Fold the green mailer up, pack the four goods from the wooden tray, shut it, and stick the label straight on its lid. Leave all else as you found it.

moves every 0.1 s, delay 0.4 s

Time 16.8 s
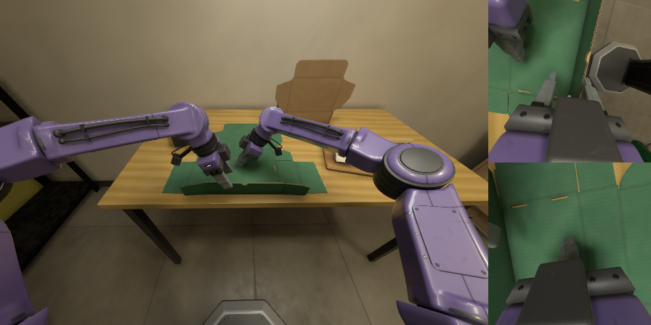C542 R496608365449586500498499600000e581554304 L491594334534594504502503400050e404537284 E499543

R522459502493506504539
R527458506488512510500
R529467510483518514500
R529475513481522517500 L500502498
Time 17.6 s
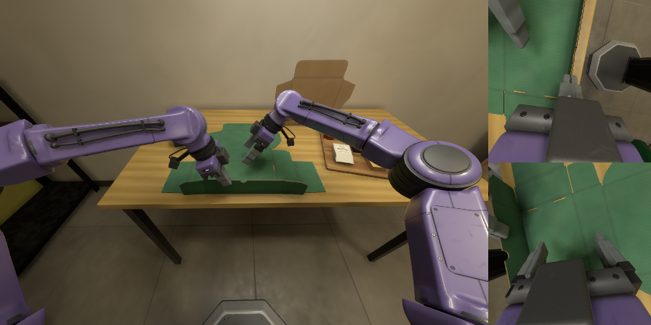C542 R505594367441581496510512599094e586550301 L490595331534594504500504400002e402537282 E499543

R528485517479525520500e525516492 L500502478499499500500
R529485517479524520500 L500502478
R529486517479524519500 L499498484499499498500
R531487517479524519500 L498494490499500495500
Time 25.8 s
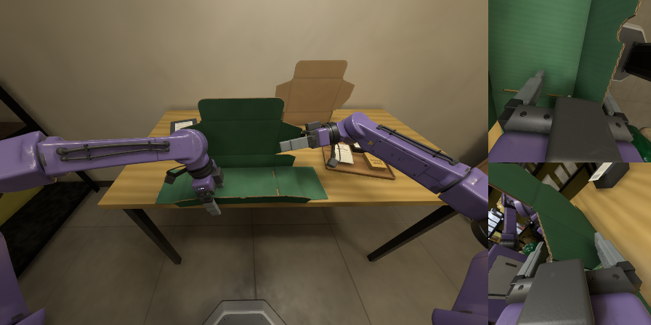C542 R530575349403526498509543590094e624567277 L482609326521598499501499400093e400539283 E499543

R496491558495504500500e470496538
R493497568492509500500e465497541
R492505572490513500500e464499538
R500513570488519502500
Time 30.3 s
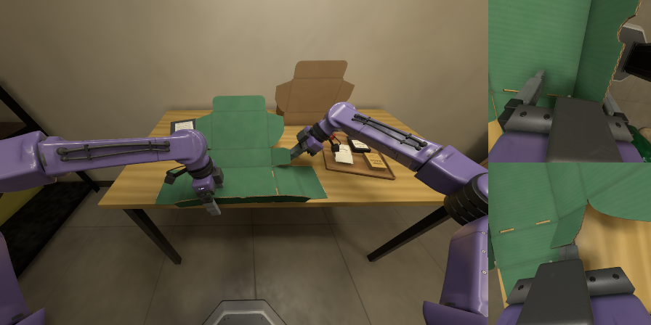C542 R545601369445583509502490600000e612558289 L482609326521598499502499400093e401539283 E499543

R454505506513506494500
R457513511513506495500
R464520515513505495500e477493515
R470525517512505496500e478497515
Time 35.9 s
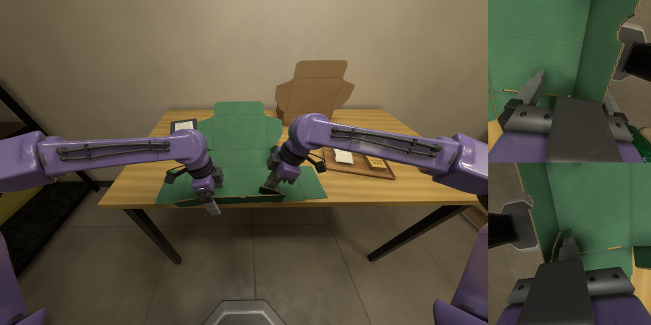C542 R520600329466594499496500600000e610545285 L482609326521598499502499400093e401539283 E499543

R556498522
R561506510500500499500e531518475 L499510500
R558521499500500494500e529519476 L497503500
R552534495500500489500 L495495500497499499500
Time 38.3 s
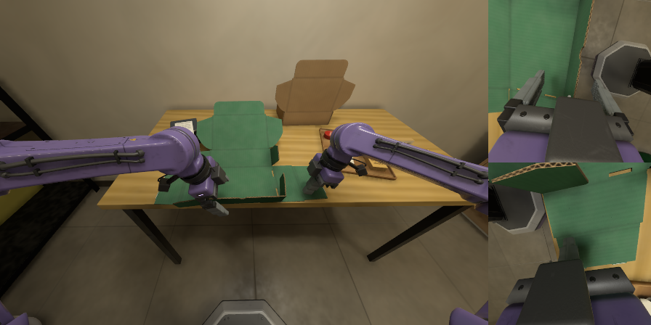C542 R555608332476597499496500600000e625555271 L489596319534592518504517402094e395535274 E499543

R521500505 L500500503495500500460
R525500504 L500499505491500500460
R526500502 L500499507489500500460
R527500503499500501500 L500499507489500499484
R529499513499500510500
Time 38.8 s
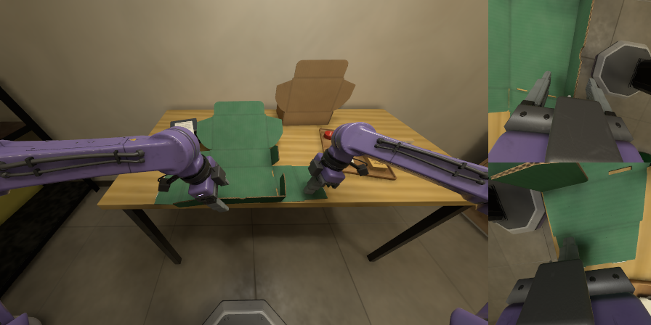C542 R557608333476597499496500600000e626555270 L489596319534592518504517402055e395535274 E499543

R530498525499500520500 L500499503495499499500
R532497535499500528500 L499496501498499498500
R532496538499500531500 L497491501499499496500
R524496530500500524500 L495486500500500493500
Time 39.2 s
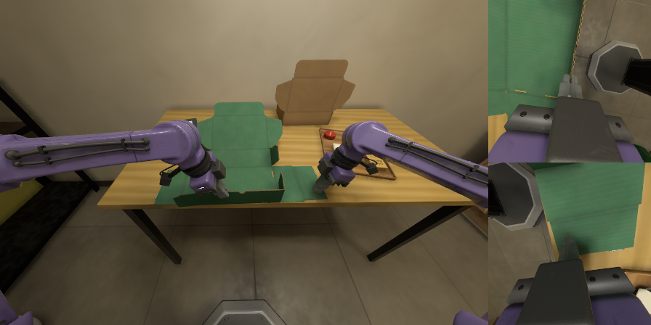C542 R565608334475597499495500600000e628557266 L489595321534594507504506400003e397536277 E499543

R513498518 L494484500500500491500
R500499507 L494485500501500492500
R490500501 L495488500500500493500
R482500500
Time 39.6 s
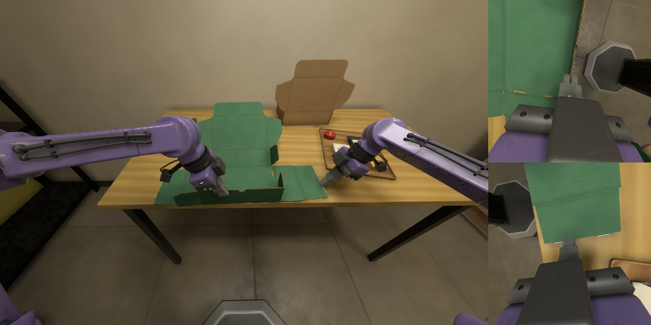C542 R573607342453588497495501600000e629561266 L488594322535593505505503400002e396536277 E499543

R478499499 L499497500
R481493499e497499506 L501503500500499501500
R486484499 L503508500500499504500
R488473499 L505512500500500506500
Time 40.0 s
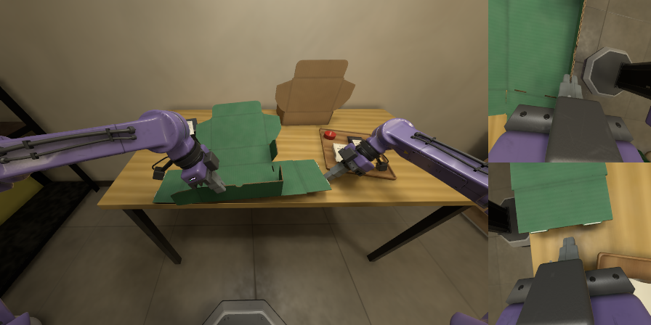C542 R576607347443582497495500600000e629562267 L487590322542590505505504400002e392538274 E499543

R485465499 L505514500500500507500
R478458499 L505514500500500506500
R471456499 L504514500500500505500
R462456498500500498500 L503511500
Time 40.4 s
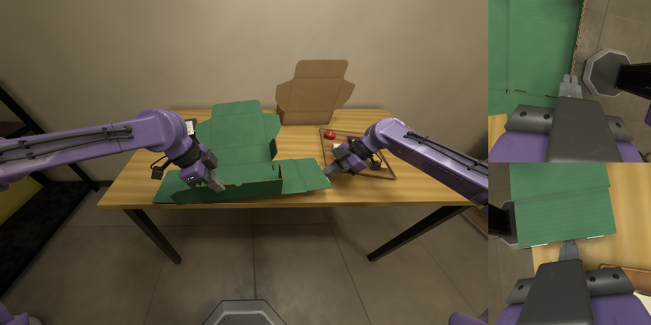C542 R570605347443582497495500600000e628561268 L487590322542590505505503400002e392538274 E499543

R456459498500500495500 L501508500
R449463497500500490500 L500505499
R443467497500500484500e466465526
R439475497501500479500
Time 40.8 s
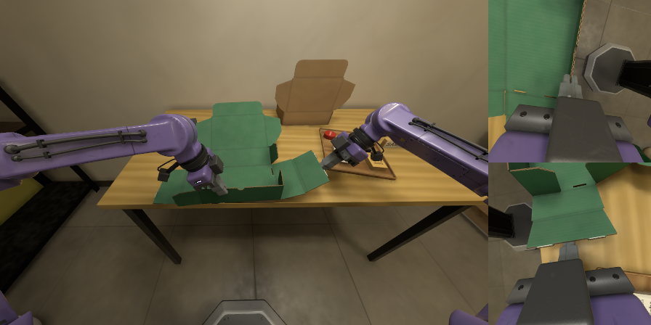C542 R565594346443582498495500600000e626557270 L488594322536593506505504400002e396536276 E499543

R440482498501500478500
R456490499501500483500
R474495499
hold
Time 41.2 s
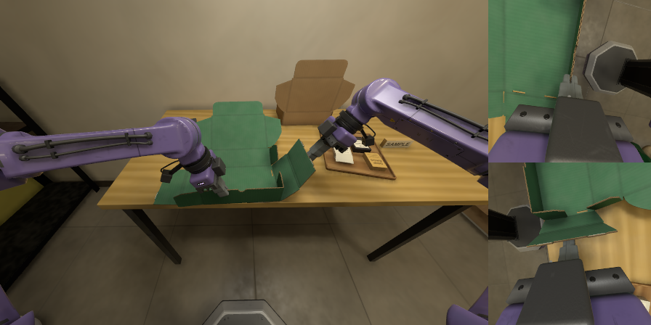C542 R550582346450586498495500600000e619548276 L488595322534594506505504400002e397535277 E499543

L500504500499500500500
hold
R499500501500500500500
hold
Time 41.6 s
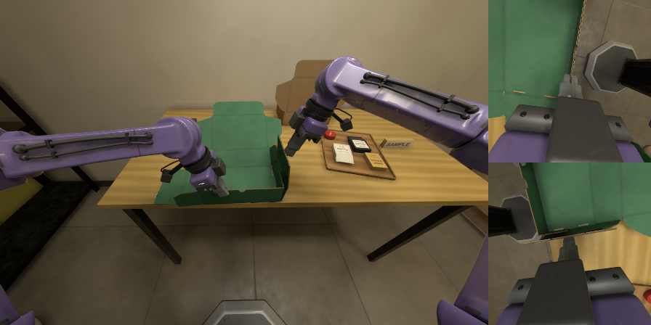C542 R535577345468595498495500600000e607538283 L489595322534594506505504400002e398535277 E499543

R499498500500500500540
R494484494499500499540
R488471486499500497540
R475476470498499494540
R465495458497499492540e485482497
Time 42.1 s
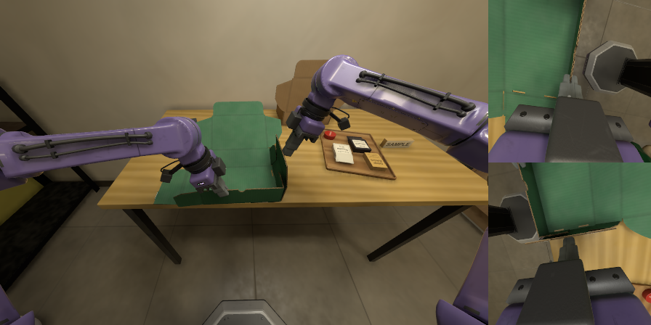C542 R534577345469595499495500600000e606537283 L488595322534594506505504400002e397535277 E499543

R460523456496498492515
R461545463496498493500
R469561477
R476571488e494517518
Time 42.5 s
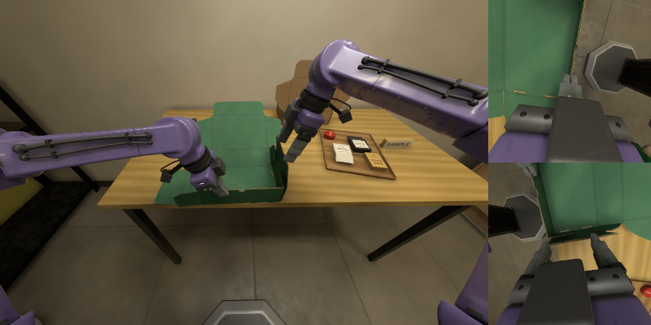C542 R530570340472596497495501600090e603533282 L488595322534594506505504400002e397535277 E499543

R486578495e499524519
R492578498e502528519
R497564499e503524514
R499545500e502517510
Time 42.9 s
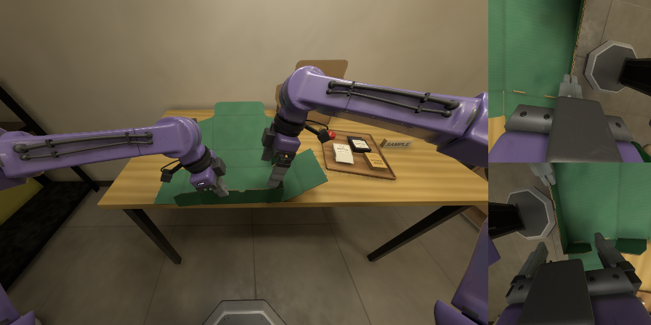C542 R519583329480598494494505600094e599531284 L489595322534594505504504400002e397535277 E499543

R500528500e502511506
R500518500 Le499503502
R501512500
hold
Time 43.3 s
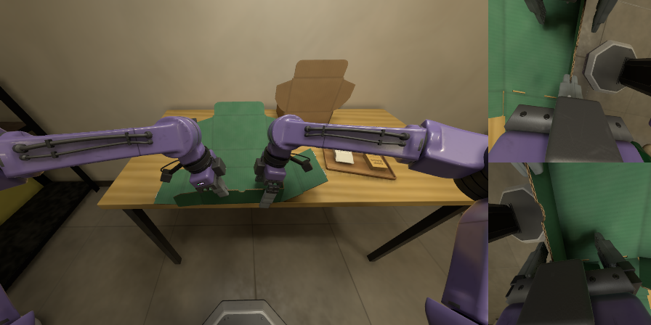C542 R516605328480598493493505600094e599539290 L488595322534594505504504400002e397535277 E499543

hold
hold
L500503501498499500540
L500502502498499500540
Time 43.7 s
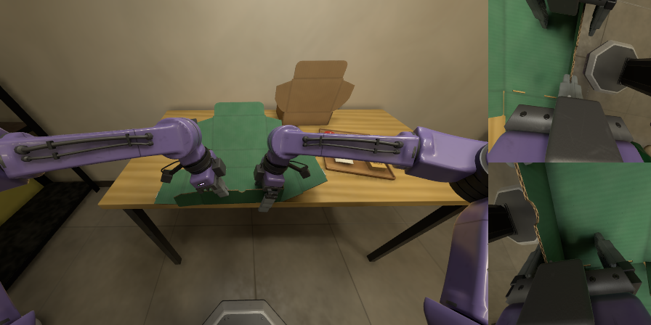C542 R516609329479598496493502600093e600541291 L489595322534594506504505400002e397536278 E499543

L500501502499500500540
L498499504499500501540
L484500510495500507540
L466503516490500514517
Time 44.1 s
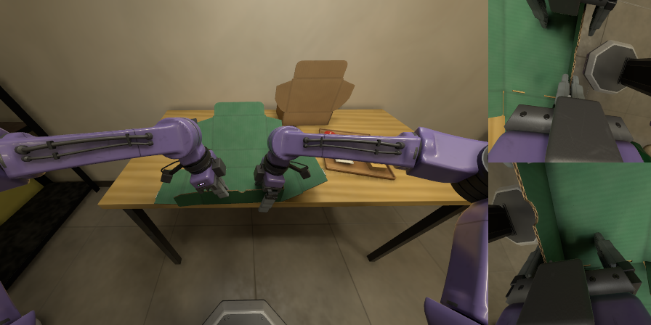C542 R516609329479598497493501600093e600541291 L489596322534594505504504400023e397536278 E499543

L448510515490501514500
L437516510494501508500e475516486
L431523503500500496500e448536468
L431526501505499488500
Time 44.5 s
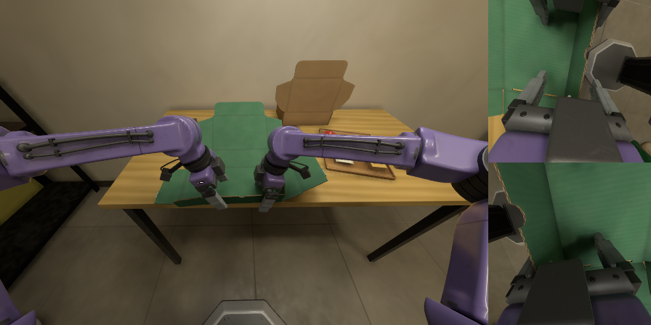C542 R516609329479598497493501600093e600541291 L487596323531595503505502400094e398536278 E499543

L445517513505498487500
L463506529
L483497540
L497494544
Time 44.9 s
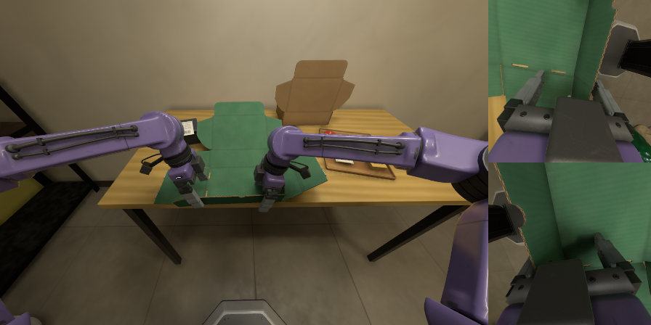C542 R516609329479598497493501600093e600541291 L468600326525597498504496400094e392539275 E499543

L508494540
L516493536
L525492530
L533492524e526492525
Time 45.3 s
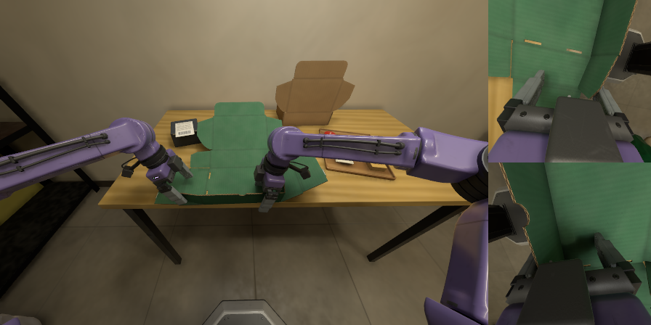C542 R516609329479598497493501600093e600541291 L456602333534594502505500400094e382549268 E499543

L539493516
L542496509
L542500500
L541503492
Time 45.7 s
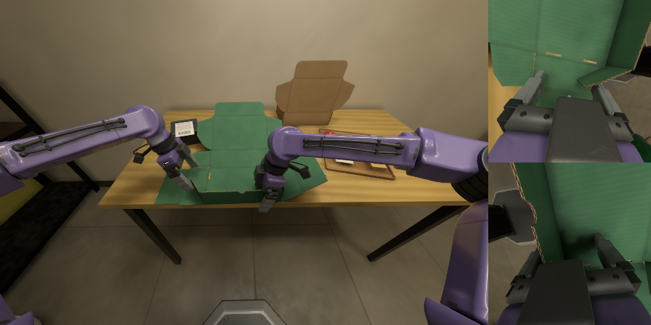C542 R516609329479598497493501600093e600541291 L461600343534594501505500400094e389545276 E499543

L537506484
L532508478
L524510476
L516509479e497500497
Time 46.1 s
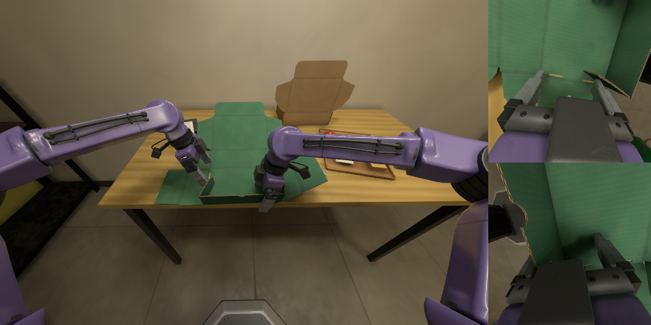C542 R516609329479598497493501600093e600541291 L473598346534594502505500400094e397543283 E499543

L503503496
L490497515
L471493529
L455493532
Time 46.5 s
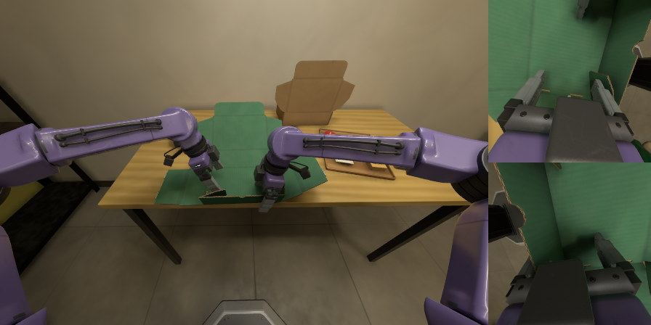C542 R516609329479598497493501600093e600541291 L483600339534594502505500400094e401540284 E499543

L442497521
L440502508e469514479
L455505499
L474505498
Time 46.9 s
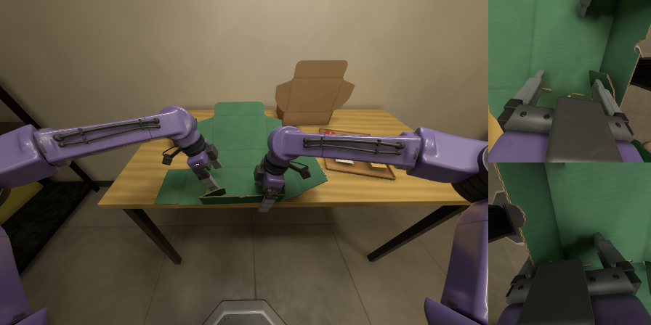C542 R516609329479598497493501600093e600541291 L479599342534594502505500400094e400541284 E499543

hold
L497502501
hold
hold
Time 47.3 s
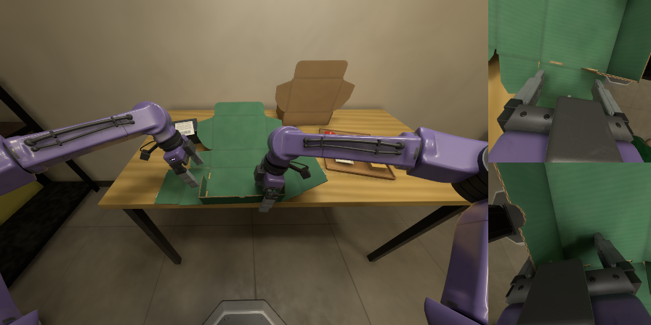C542 R516609329479598497493501600093e600541291 L463599345535594502505500400094e392544279 E499543

L500501502
hold
L500501503
L500502504
hold
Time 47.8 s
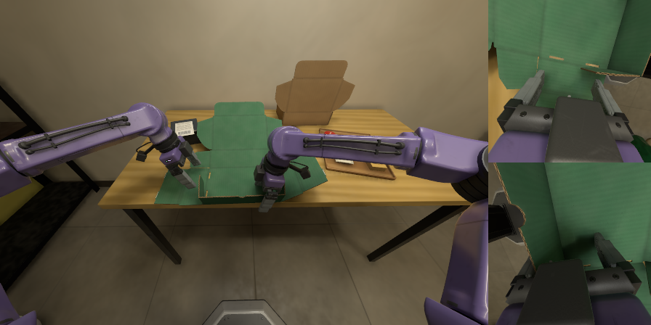C542 R516609329479598497493501600093e600541291 L461600344534594502505500400094e391545278 E499543

hold
hold
hold
L486500514500501496460
L471499526500501492460
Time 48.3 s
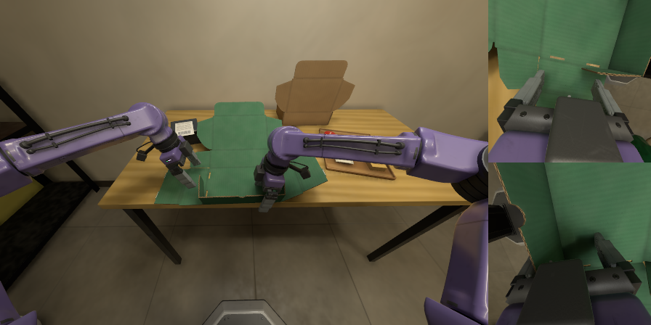C542 R516609329479598497493501600093e600541291 L461600345534594502505500400094e391545278 E499543

L457498536500501489460
L453499541501501487460
L454505550504499485464
L460512559507497484500
L476518560507496486500
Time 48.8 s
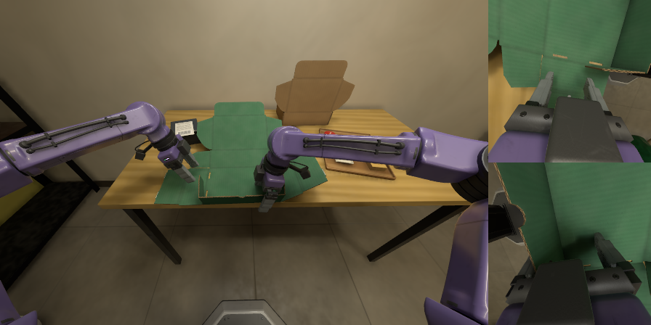C542 R516609329479598497493501600094e600541291 L458599348537593502505500400054e390547278 E499543

L494520554505497489500
L515519538e521517524
L529518521
L535511500501499500500
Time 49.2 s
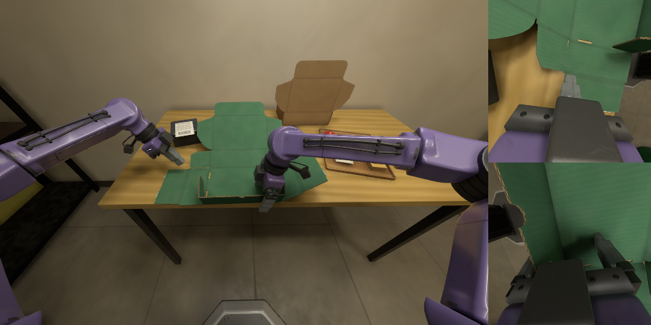C542 R516609329479598497493501600094e600541291 L444600361550586504505502400000e389553280 E499543

L534504484502498502500
L527491475503498504500
L526482471503498506500
R499510500 L522475475504497507500
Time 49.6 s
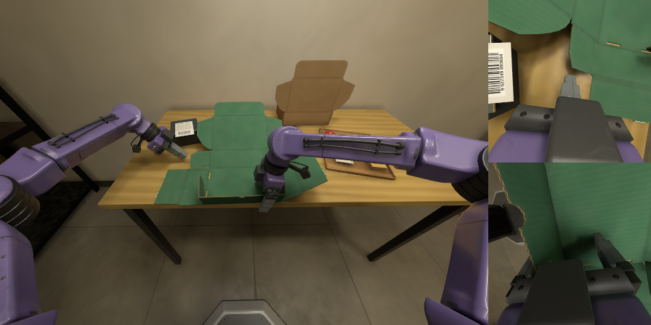C542 R516609329479598497493501600093e600541291 L445605374558581509507505400000e395558288 E499543

L522473481505497507500
L529476488507496507500
L536480495509494507500
L542487501511493508500e513479502
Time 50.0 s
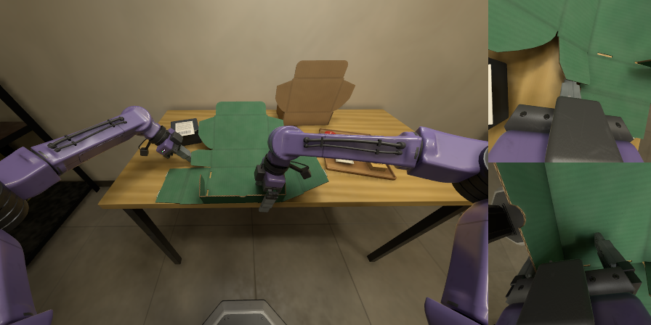C542 R516609329480598498494501600093e600541291 L453604369555583512509508401000e392555284 E499543

L545495505512493507500
L545505509513494507500
L543514512513494506500
L536523515512494506500
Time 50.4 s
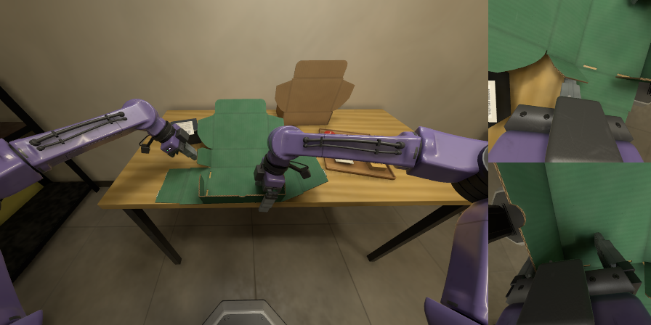C542 R516609329480598497494501600093e600541291 L461596364548585520513516402000e392548281 E499543

L528527516512495505500
L519527515510496504500
L511522512507497503500
L502506504501500501500
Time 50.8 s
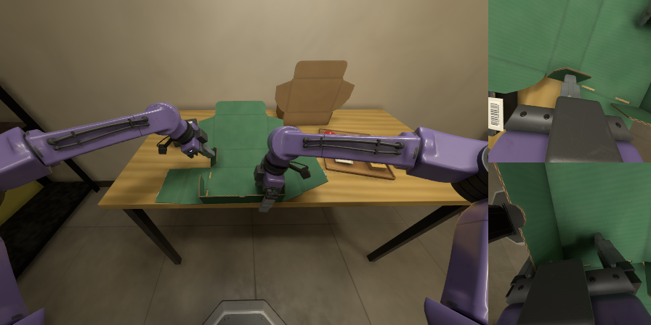C542 R516609329480598498494501600093e600541291 L474595365539585535518530406000e398542283 E499543

L492490495495502498500e489505495
L475475487489505495500e473511486
L457471483484507492500
L442480485480510490500
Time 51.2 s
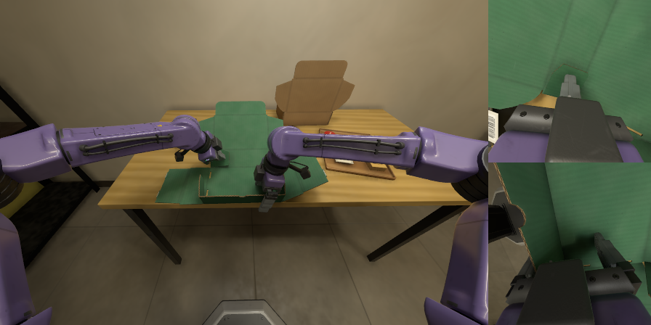C542 R516609329480598498494501600093e600541291 L482603369533582546521542411000e405539287 E499543

L437493489480511489500
L451501494485509491500
L470504497
hold
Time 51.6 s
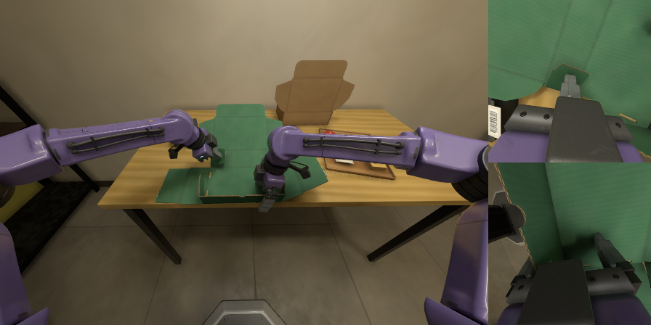C542 R516609329479598498494501600093e600541291 L477597366536584539519534408000e400541284 E499543

L496502501498501499500
hold
hold
hold
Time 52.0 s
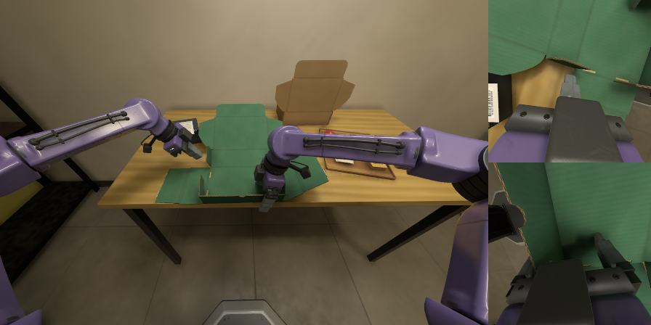C542 R516609329480598498494501600093e600541291 L461595363548585520512516402000e391548280 E499543

hold
hold
hold
L499503502
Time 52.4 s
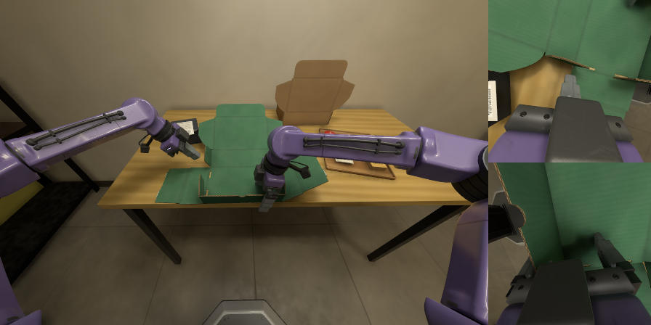C542 R516609329480598498494501600093e600541291 L460595363548585519512515402000e391548280 E499543

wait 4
L500496504494502511540
L499491506488504522540
L500486508485506529540
L503486507486506529540
L516490505490504520540e552484524
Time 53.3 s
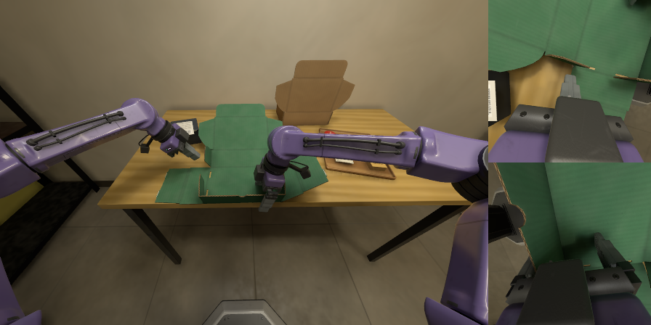C542 R516609329480598498494501600093e600541291 L460596363548585519512515402000e391548280 E499543

L528496502494502512524e539492517
L528501494
L519504486
L508501480498501500500
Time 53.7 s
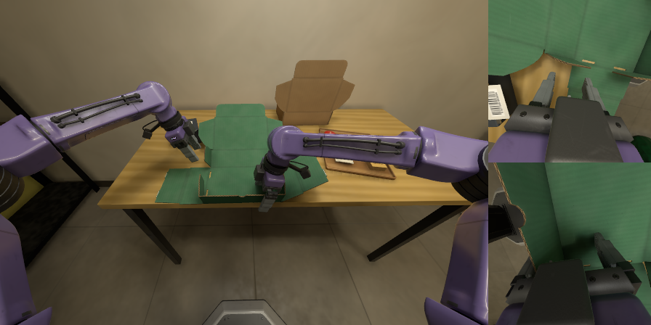C542 R516609329479598498494501600093e600541291 L460592364524597504504503400080e409539289 E499543

L502497477496501499500
L501495476493501499500
L500495476492501500500
L500497476492501500500
